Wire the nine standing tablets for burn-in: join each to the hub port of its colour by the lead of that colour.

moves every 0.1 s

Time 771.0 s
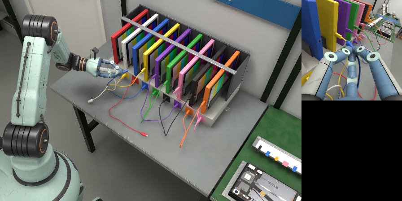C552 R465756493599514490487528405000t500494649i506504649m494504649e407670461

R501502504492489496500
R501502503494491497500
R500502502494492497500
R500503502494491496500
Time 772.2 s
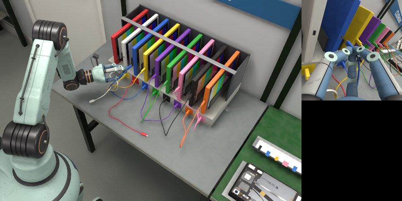C552 R469763503597499526526502403000t500494649i506504649m494504649e412679465

R503502504
hold
hold
hold
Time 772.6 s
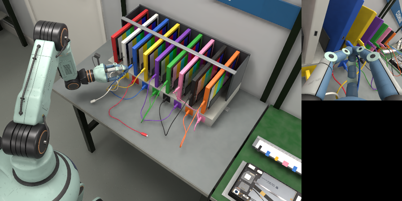C552 R470763504596499526526502404000t500494649i506504649m494504649e412680466

hold
hold
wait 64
R501499502499499500500
R501499504
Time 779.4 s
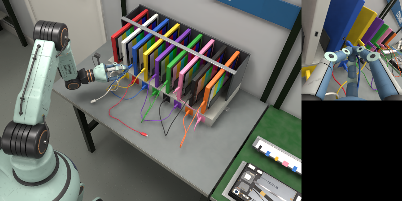C552 R470763504596499527527501404000t500494649i506504649m494504649e413680466

R502499505499499500500
R502499505
R502499504
hold
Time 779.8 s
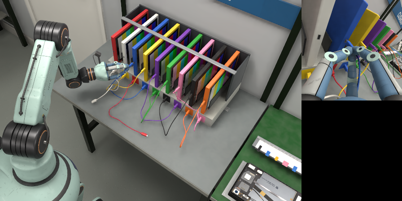C552 R471763506596499528528501404000t500494649i506504649m494504649e413680465

R501500501
R501500502
hold
R502500501
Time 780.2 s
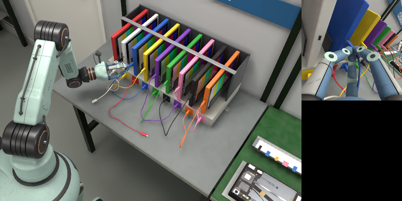C552 R471763507596499528528501404000t500494649i506504649m494504649e413680465

R503501500
R503501501
hold
R502500502
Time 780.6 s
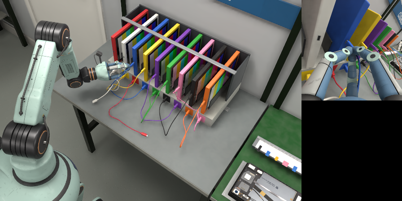C552 R472763507596499528528501404000t500495648i506505649m494505649e414680466

R502500503499500500500
R503500504
R503500504
R503500504
